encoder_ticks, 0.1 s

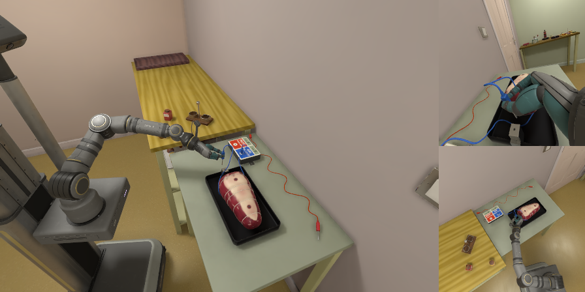R joints -79 65 -81 93 11 22 131, 638 133 159, 87 17 -46, 19 -98 0, 1, tips 13 29 104, 14 49 105, 5 38 53. Torso joints 461. Base. Camera 598 -573 772, 3 78 -63, 100 -6 -2
1151,2786,1122,3105,2178,2303,3541,1,13,29,104,14,49,105,5,38,53,461,0,0,2048

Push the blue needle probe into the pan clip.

1164,2932,1101,3046,2225,2351,3681,0,15,39,101,15,40,102,5,38,53,461,0,0,2048
